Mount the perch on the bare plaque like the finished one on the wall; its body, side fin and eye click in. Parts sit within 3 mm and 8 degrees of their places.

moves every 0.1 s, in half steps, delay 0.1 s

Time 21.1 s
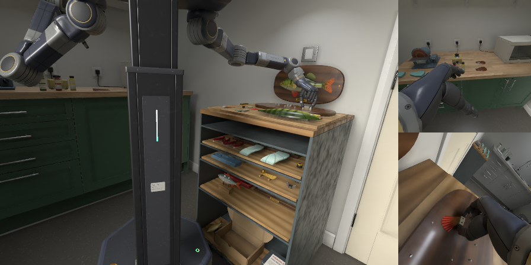C515 R645525506500600499567499426016t515526624i515569625m506545563r490543556l478542551e549465520 L351462504523576560580521444096t515512623i521394624m504394625r487393622l472396602e343497424

R466468458493516510500m500500506r500498506l501498505
R447478435490522515500m500500506r500498504l501496505e488490511
R436488423488526518500m500500506r500497504l500499504e489494509
R431496420487528520500m500499505r500498504l500500502e494500506
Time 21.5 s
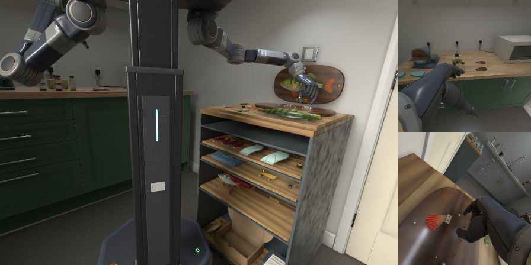C515 R638519497494600495559500420024t515520624i515574625m506544568r490541560l479540555e547463522 L351461504523576560580521444096t515512623i521394624m504394625r487393622l472396602e343497424

R430500417488528521500m500499504l500500502
R435504420490528522500l500500502
R440508424491526520500r500501502
R454514440493520517500l501500502e509508489
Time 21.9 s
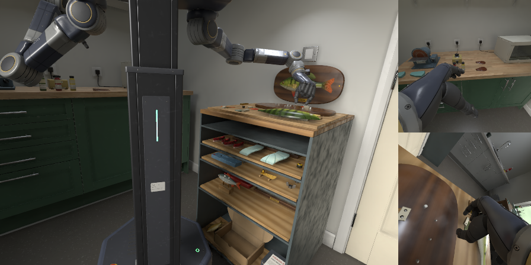C515 R623519480477597490541500409025t515519624i515574625m506543574r490539564l478540558e546464523 L351462504523576560580521444096t515512623i521394624m504394625r487393622l472396602e343497424

R471518464496512509500
R486516481499506504500
R494510491r500500501
R498504496499500502500
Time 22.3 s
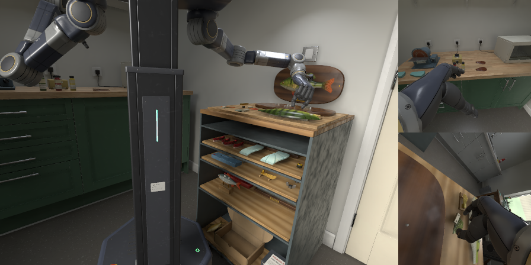C515 R616522471468594490531500405025t515519624i515574625m506543574r490540566l479540559e547466521 L351461503523576560580521444096t515512623i521394624m504394625r487393622l472396602e343497424

hold
hold
hold
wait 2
R501510488500504500500
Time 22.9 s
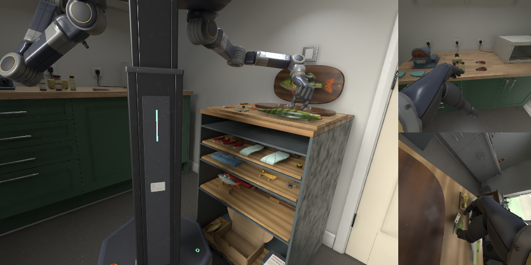C515 R615523471467594489531500405025t515519624i515574625m506543574r490540566l479540560e548466521 L351461503523576560580521444096t515512623i521394624m504394625r487393622l472396602e343497424

R502520482501506498500
R502526482503506499500
R502528487502504501500
R499524490500502500500
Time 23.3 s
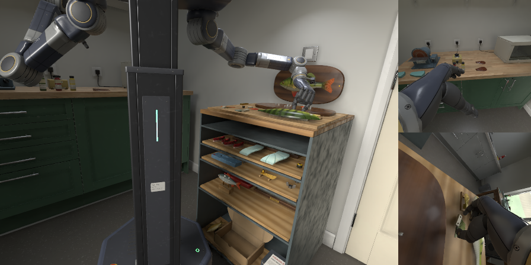C515 R616527468467594491528500404025t515519624i515574625m506543574r490540566l479540560e549468519 L351461503523576560580521444096t515512623i521394624m504394625r487393622l472396602e343497424

R499516497
hold
R498504499t500500501
hold
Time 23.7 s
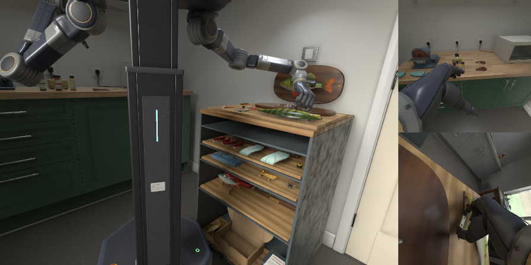C515 R616530467467594491527500404025t515519624i515575625m506543574r490540566l479540560e550470517 L351462504523576560580521444096t515512623i521394624m504394625r487393622l472396602e343497424

Rt500504500i500496500
Rt500505500
Ri500496500
Rt501505500i501495500
Rt501504500
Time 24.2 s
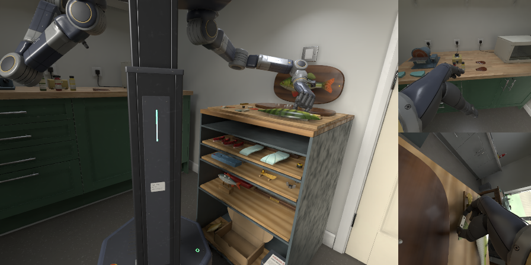C515 R616530467467594491527500404021t514522624i515573625m506543574r490540566l479540560e550470517 L351462504523576560580521444096t515512623i521394624m504394625r487393622l472396602e343497424

Rt501505500i500495500
Ri500495500
Rt501501500i500499500
Rt501506499i501494499r500500499l500500499
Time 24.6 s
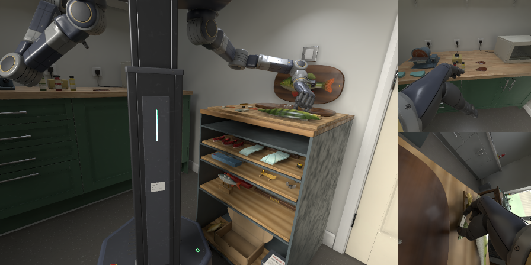C515 R616530467467594491527500404018t514525625i514571626m506543574r490540566l479540560e550470518 L351462503523576560580521444096t515512623i521394624m504394625r487393622l472396602e343497424

Rt502511497i502488497m500500497r500500497l500500497
Rt502515496i502485496
Rm500500497r500500497
Ri502485497m500500497r500500497l501500498
Rm500500497r500500497l501501498
Rm500500497r500500497l501501498
Rm500500497r500500497l500500498
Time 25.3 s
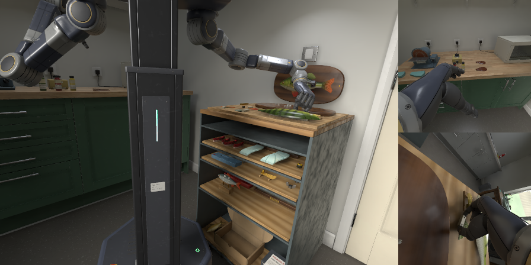C515 R616530467467594491527500404015t514526624i515570625m507543569r490540561l479540556e550470517 L351462504523576560580521444096t515512623i521394624m504394625r487393622l472396602e343497424

hold
R498494499m500500497r500501497l500500498
R500478500
R503458514500496500500t501512497i502488497m500501498l500501498e497474512
R504444537500488500500t500507498i501492498m500501498r499501499e487466523
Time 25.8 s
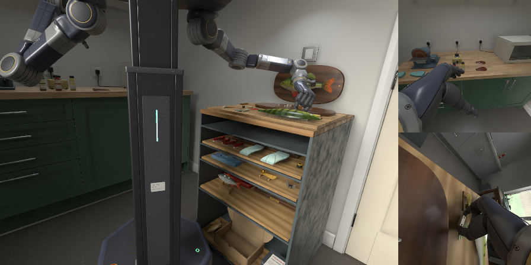C515 R616528468467594491527500404015t515526624i515570625m507543565r491540558l479540553e550469518 L351462504523576560580521444096t515512623i521394624m504394625r487393622l472396602e343497424

R508452563500480500500t500506499i501493499m500501499r499502499l500501499e477474528
R511470587500472500500i501494499r499502500e471486529
R513486605500468500500m500500501l500500501e468492527
R513496610500466500500r500500501e473494523
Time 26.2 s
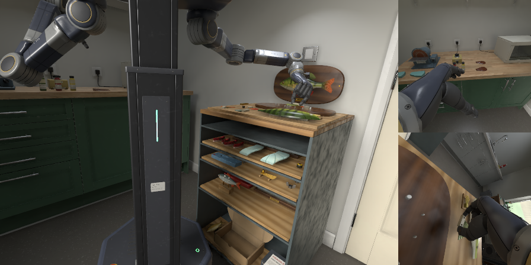C515 R618519481469594486541500409017t514525624i515570625m507544563r490542557l478541551e545464524 L351462503523576560580521444096t515512623i521394624m504394625r487393622l472396602e343497424

R513500605502468501500
R514504598502470501500
R510508579501476498500
R505512549501484498500
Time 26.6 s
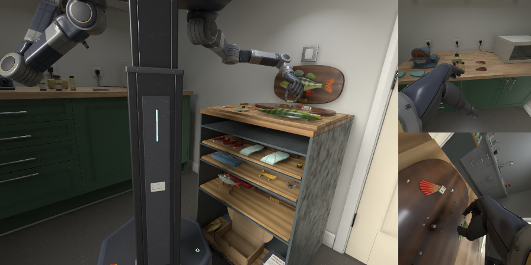C515 R621519504473594479562500421017t514525624i515570626m507544564r490542558l478541552e540463527 L351462504523576560580521444096t515512623i521394624m504394625r487393622l472396602e343497424

R503512524502490501500m500500501
R502506508
R500502500
hold
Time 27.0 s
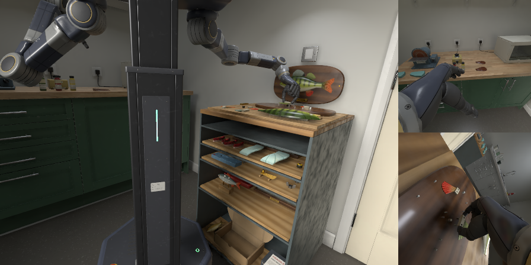C515 R622521512474594477568501427017t514525624i515570626m507544565r490542558l478541552e540465527 L351461504523576560580521444096t515512623i521394624m504394625r487393622l472396602e343497424

hold
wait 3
R500500500
R499502502500502500500
R497502501500504500500
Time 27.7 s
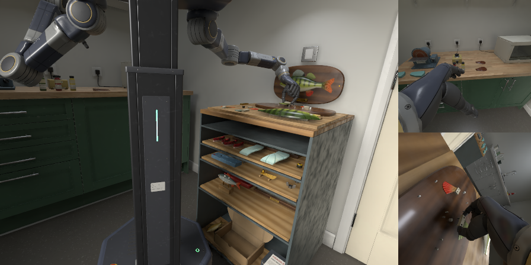C515 R622522512474594477568501427017t514525624i515570626m507544565r490542558l478541552e540465527 L351461503523576560580521444096t515512623i521394624m504394625r487393622l472396602e343497424

R498504499
R499508497500502500500
R499510497
R499512497
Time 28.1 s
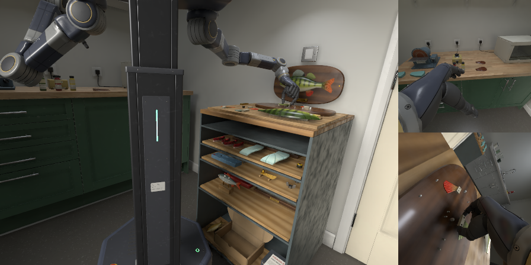C515 R622523512474594477566501425017t514525624i515570626m507544565r490542558l478541552e541465526 L351461504523576560580521444096t515512623i521394624m504394625r487393622l472396602e343497424

R498512499
R498508499
hold
hold
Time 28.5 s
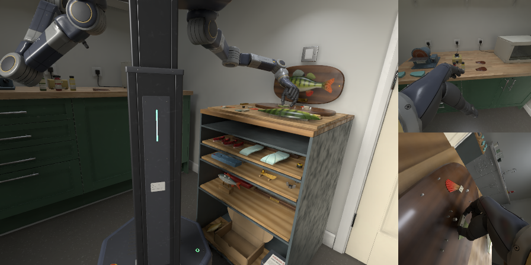C515 R622525512474594477566500425017t514525624i515570626m507544565r490542558l478541552e541467526 L351461504523576560580521444096t515512623i521394624m504394625r487393622l472396602e343497424

Rt501505499i500495499
Rt500502500i500498500
Rt500499500i500501500
Rt500498500i500502500
Rt500497500i500503500
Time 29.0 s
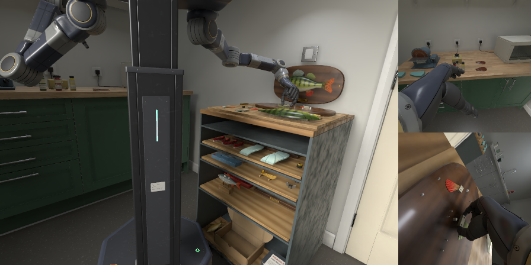C515 R622525513474594477566500425018t514524625i515571626m507544565r490542558l478541552e541467526 L351461504523576560580521444096t515512623i521394624m504394625r487393622l472396602e343497424

Rt500496500i500504500
hold
Ri501504500
hold
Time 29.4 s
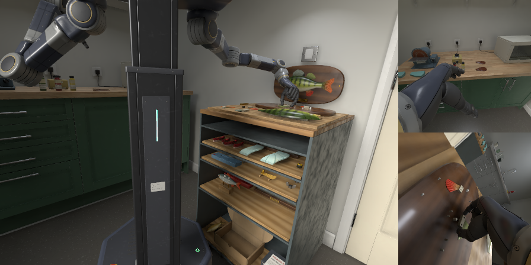C515 R622525513474594477566500425024t514520624i515575626m507544565r490542558l478541552e541467526 L351462504523576560580521444096t515512623i521394624m504394625r487393622l472396602e343497424

Ri500501500
R499496497
R496482495501502498500e492486509
R487468491503508495500t500495500i500503500m500499503r500500502l500500502
R458472477509528487500t501488500i500509500m500499505r500500504
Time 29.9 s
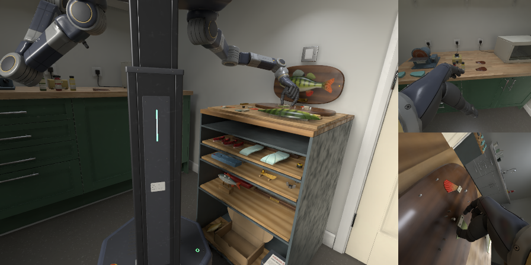C515 R621523512475594478565500424025t514520624i515577626m507544565r490542558l478541552e540465526 L351461504522576560580521444096t515512623i521394624m504394625r487393622l472396602e343497424

R426482463515546478500m500500506r500499503l501498503
R407492452515556471500m500500506r500500502l501498503e414504539
R402496449512560467500r500500502l500500503e408504532
R398498448508562467500r500500502l500500503
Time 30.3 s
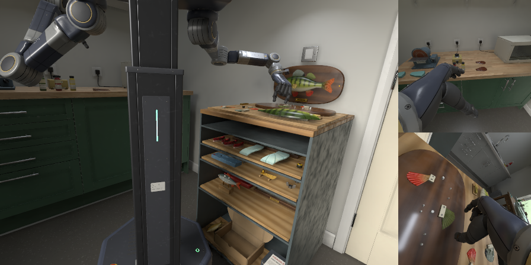C515 R606520505488599495535500406040t515509624i515585626m507544572r490541561l479539556e526465534 L351461504523576560580521444096t515512623i521394624m504394625r487393622l472396602e343497424

R396498450505564467500r500500502
R397500452501564467500m500500501r500500502e410528505
R399500454496564466500r500500502l501500501e409524499
R400500455492564466500e413532490
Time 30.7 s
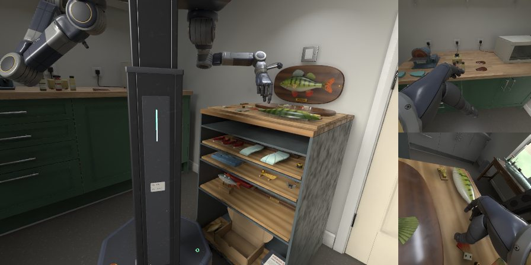C515 R584520495513599499489500401041t515508624i515585626m507543574r490541564l478540558e505469537 L351462503523576560580521444096t515512623i521394624m504394625r487393622l472396602e343497424

R399502456488564468500r500499501e417534483
R407506459484560470500r500499501e427530480
R416508463483556474500l500499501
R440514474487540484500
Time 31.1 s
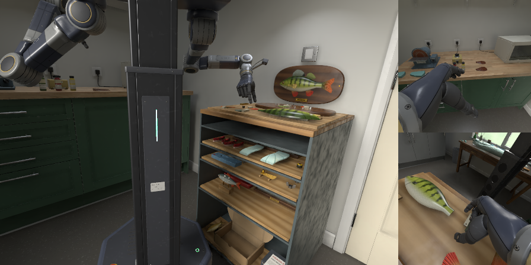C515 R564520485533592479446500416041t515508624i515585626m507543574r490541565l479540559e487476534 L351462503523576560580521444096t515512623i521394624m504394625r487393622l472396602e343497424

R467518485491524492500
R484514492495514497500
R493508496
hold
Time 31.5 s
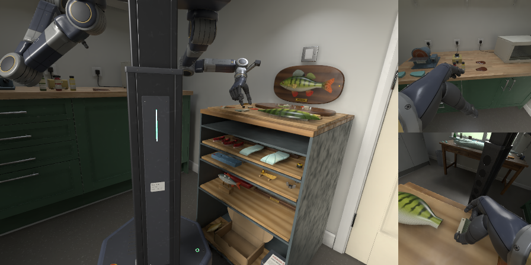C515 R557523481535588468432500426041t515508624i515585626m507543574r490540566l479539560e481480530 L351462503523576560580521444096t515512623i521394624m504394625r487393622l472396602e343497424

hold
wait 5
R503500499
hold
hold
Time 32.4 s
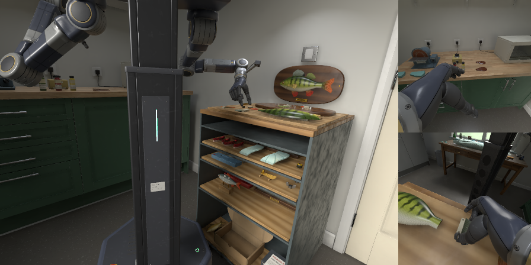C515 R557523482534588468432500426041t515508624i515585626m507543574r490540566l479539560e481480530 L351462503523576560580521444096t515512623i521394624m504394625r487393622l472396602e343497424

hold
R503520499
R503536502500502500500
R503536502e502508497
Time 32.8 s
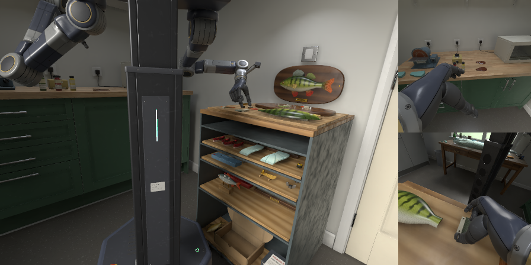C515 R557526482534588468432499426041t515508624i515585626m507543574r490540566l479539560e482481530 L351462503523576560580521444096t515512623i521394624m504394625r487393622l472396602e343497424

R501526498
R499514497
hold
R501504498t499505500i500496500
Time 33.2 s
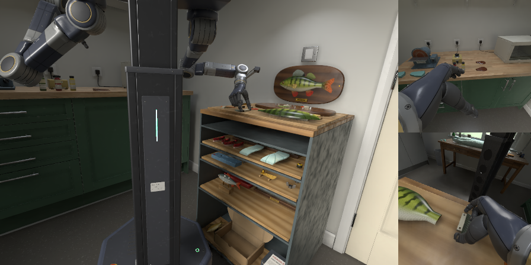C515 R557530482535588468432500427042t516508624i515585626m507543574r490540566l479539560e482483529 L351462503523576560580521444096t515512623i521394624m504394625r487393622l472396602e343497424

hold
Ri500496500
Ri500496500
Rt499504500i500496500
Ri500495500
Rt499504500
hold
Rt498504500i499495500
Rt498499500
hold
Ri500495500
Ri500495500
Rt499500500i500495500
Ri500494500
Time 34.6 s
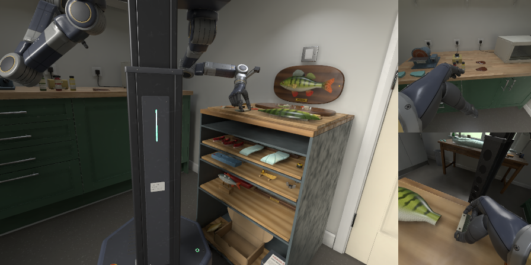C515 R557530482534588467432499427035t516510625i515578626m507543574r490540566l479539560e482483529 L351462503523576560580521444096t515512623i521394624m504394625r487393622l472396602e343497424

hold
Ri500493500
hold
Ri500492499
Rt499502500i500496499
Rt499508499i500491498m500500499r500500499l500501499
Rt499514499i501487497m500500497r500500497l501500497
Rt500516498i502484496
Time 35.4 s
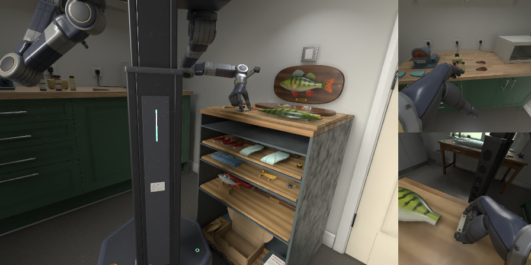C515 R557530482534588467432499427033t516510624i515574626m507543574r490540566l479539560e482483529 L351462503523576560580521444096t515512623i521394624m504394625r487393622l472396602e343497424

Ri502484497m500500497r500500497l501500497
Rm500500497r500500497l501500497
Ri501485497m500500497
Rm500500497r500500497l500500498
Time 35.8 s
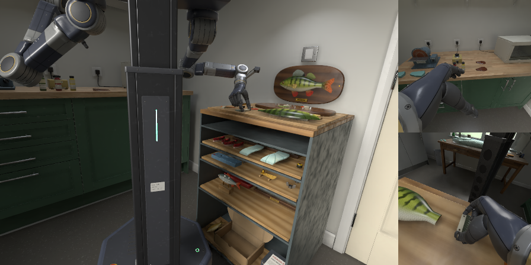C515 R557530482534588467432500427032t517511624i516573625m507544570r490540562l479539556e482483529 L351462503523576560580521444096t515512623i521394624m504394625r487393622l472396602e343497424

Rm500500497r500501497l500500498
hold
R503494499m500500497r500501497l500501498
R504474501
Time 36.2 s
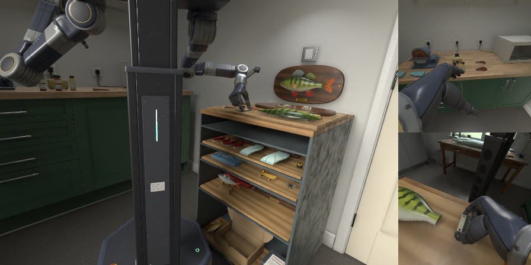C515 R557530482534588467432499427032t516511624i515573625m507544567r490541558l479539553e482483529 L351462503523576560580521444096t515512623i521394624m504394625r487393622l472396602e343497424

R519456501501490498500
R544448506501474498500t500516499m500501498r499501499l500501499e509486508
R573456510500458500500e516492508
R595474513500444500500e524504504
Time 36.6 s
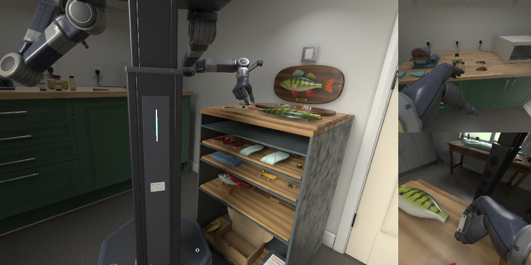C515 R564521483538588473442500418032t516511624i515573625m507544564r490542557l478540552e483481531 L351462503523576560580521444096t515512623i521394624m504394625r487393622l472396602e343497424

R610490516500436500500t500516498r500502499l500501499e529512500
R616498518500432500500e536512500
R619502517500430500500e542510502
R619502517501430498500e551504503
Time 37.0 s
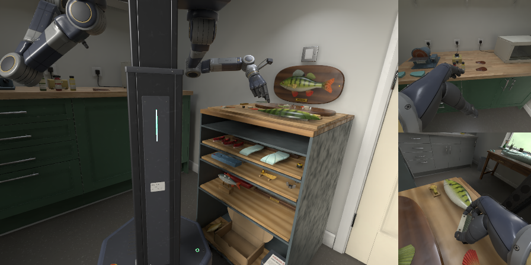C515 R588519488545589494486500401032t515511624i515573625m507545563r490543556l478542551e490482532 L351462503523576560580521444096t515512623i521394624m504394625r487393622l472396602e343497424

R619500517501430498500e564496505
R619500517501430498500e576490505
R616502518501434498500e587488500
R610502516501438498500
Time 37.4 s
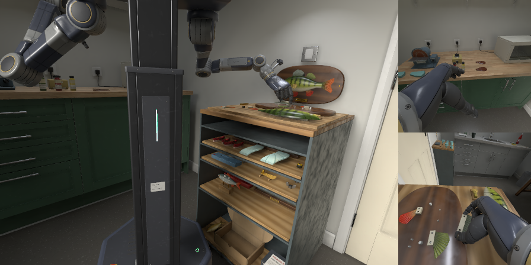C515 R613519493542589517537500407032t515512624i515573625m507545563r490544556l478542551e505481533 L351462503523576560580521444096t515512623i521394624m504394625r487393622l472396602e343497424

R589504511502450497500
R558510507502466497500
R531512504501480498500
R513508502
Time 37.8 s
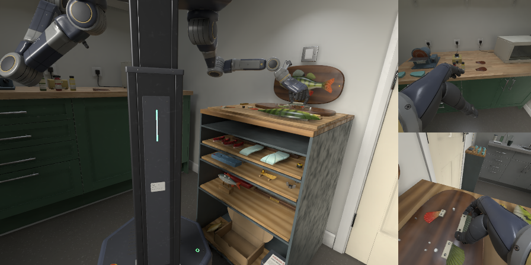C515 R630521496535589530565500424032t515512624i515573625m507545563r490544556l478542551e521480530 L351461503523576560580521444096t515512623i521394624m504394625r487393622l472396602e343497424

R504502501501498498500
hold
hold
hold
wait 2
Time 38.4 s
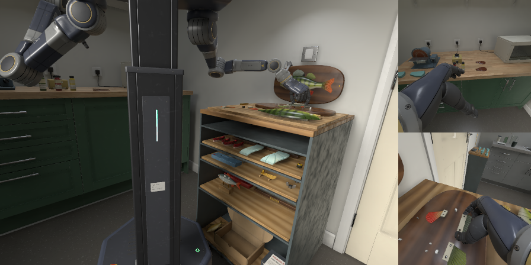C515 R631521497535588531567500425032t515512624i515573625m507545563r490544556l478542551e523481529 L351462503523576560580521444096t515512623i521394624m504394625r487393622l472396602e343497424

hold
hold
R498498499
hold
hold
R499500497
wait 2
R499502497
R499504497
R501506498
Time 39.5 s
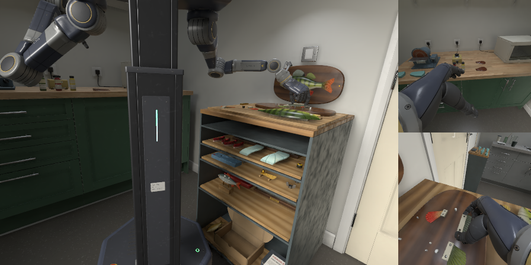C515 R631522496535588531567500425032t515512624i515573625m507545563r490544556l478542551e523481529 L351462503523576560580521444096t515512623i521394624m504394625r487393622l472396602e343497424

R501506498
R499508497
R499512497
R499514497
